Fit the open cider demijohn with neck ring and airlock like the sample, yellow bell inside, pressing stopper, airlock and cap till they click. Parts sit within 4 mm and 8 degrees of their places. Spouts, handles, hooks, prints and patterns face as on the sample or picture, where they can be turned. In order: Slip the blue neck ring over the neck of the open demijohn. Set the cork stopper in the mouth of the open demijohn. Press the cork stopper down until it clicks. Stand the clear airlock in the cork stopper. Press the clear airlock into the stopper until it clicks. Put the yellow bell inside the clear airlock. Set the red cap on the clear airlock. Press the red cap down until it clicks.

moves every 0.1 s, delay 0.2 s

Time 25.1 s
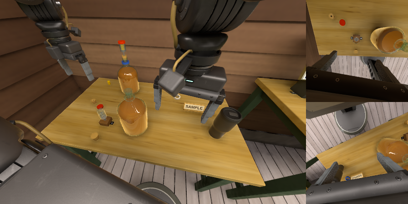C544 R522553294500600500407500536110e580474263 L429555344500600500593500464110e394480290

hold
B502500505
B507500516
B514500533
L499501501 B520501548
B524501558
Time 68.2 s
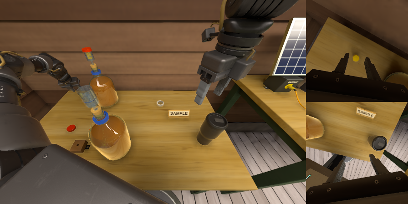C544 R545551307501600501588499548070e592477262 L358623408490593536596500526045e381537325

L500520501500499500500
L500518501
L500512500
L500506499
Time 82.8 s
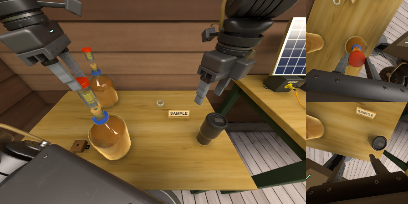C544 R545551307501600501588499548070e592477262 L455540309517598505527500404045e384482270

hold
hold
L499503499502500495500
L498507499503500490500
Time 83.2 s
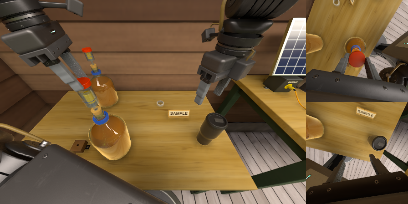C544 R545551307501600501588499548070e592477262 L455540309518598505527500404045e384482271

L497509499503500490500
L498508499502500493500
L502504500
L505501501500500500500
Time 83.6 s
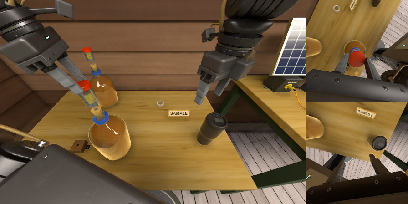C544 R545551307501600501588499548070e593477262 L455543309529595508527500404045e377490271

L504501501499500503500
L502503500498500506500
L500506500498500508500
L500506500498500509500
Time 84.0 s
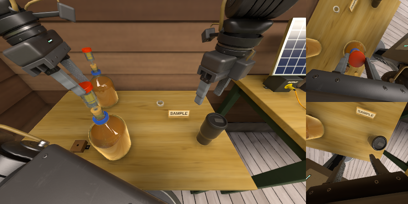C544 R545551307501600501588499548070e592477262 L455544309528596508528500404045e376491272

L500504499498501506500
hold
L499501500500500500500
hold
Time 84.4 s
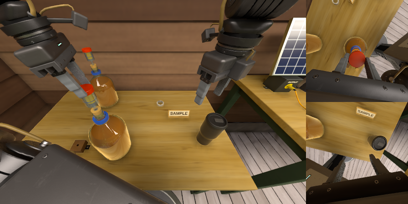C544 R545551307501600501588499548070e592477262 L455545309518598505527500404045e382484273

hold
hold
L501500500500500500511
hold
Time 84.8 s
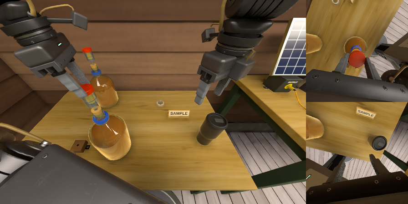C544 R545551307501600501588499548070e592477262 L455545309518598505527500404045e382484273

hold
hold
L501498500
L503494500
L504491501
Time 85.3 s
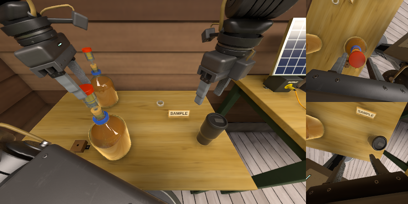C544 R545551307501600501588499548070e592477262 L455545309518598505527500404056e383484273

L505490501
L504492501
hold
hold
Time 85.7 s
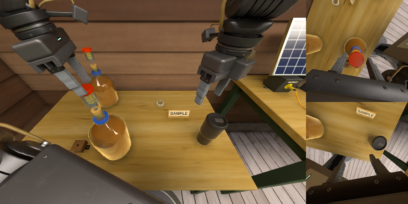C544 R545551307501600501588499548070e592477262 L457543309518598505527500404056e384482272

L500500500
L500500500500500500471
hold
hold
hold
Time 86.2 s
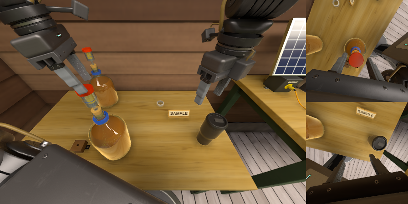C544 R545551307501600501588499548070e592477262 L457541309518598505527500404056e385482272

hold
hold
L500502500
L500505500
L500509500
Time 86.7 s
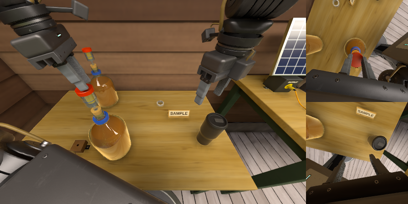C544 R545551307501600501588499548070e592477262 L457541309518598505527500404027e385482272

L500511500
L500513500
L499515500
L499516501
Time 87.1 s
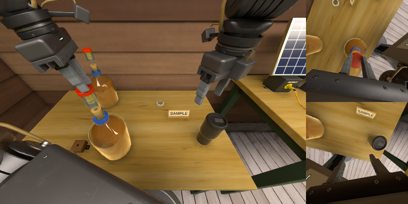C544 R545551307501600501588499548070e592477262 L457543310519598506527500404027e384482273

hold
hold
hold
L497510502
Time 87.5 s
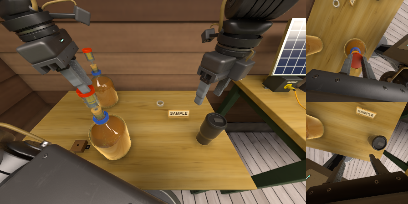C544 R545551307500600501588499548070e592477263 L458543310519598507527501404027e384482273

L497504502498500501540
L497491501498500500540
L496477499499500500540
L486465496500500500540e500496483
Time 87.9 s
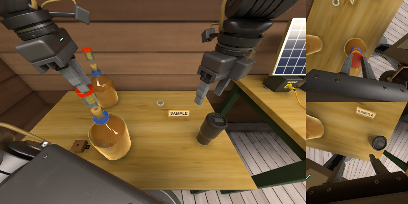C544 R545551307501600501588499548070e592477262 L457543309518598505527501404029e385482272

L476462492500500500540e498498476
L471468490500500500540e499497471
L472474492500500500540
L479482494500500500532
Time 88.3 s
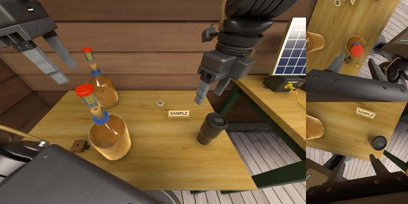C544 R545551307500600501588499548070e592477262 L450530308518598505527500404071e385481266

L487489496
L494495498
hold
hold
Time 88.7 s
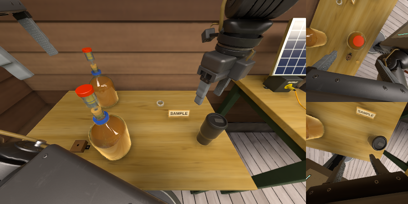C544 R545551307501600501588499548070e592477262 L443524305519598505527500404110e386479256

hold
hold
hold
hold
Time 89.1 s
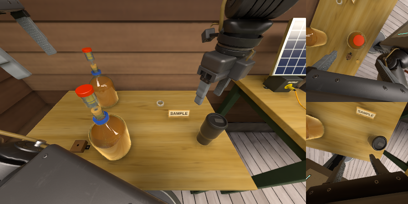C544 R545551307501600501588499548070e592477262 L443524305519598505527500404110e387479255

hold
hold
hold
hold
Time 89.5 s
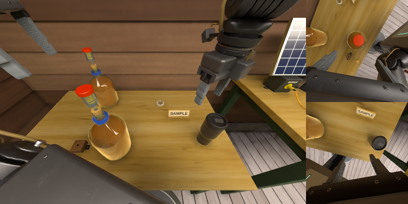C544 R545551307501600501588499548070e592477262 L443524305519598505527500404110e387479255

done
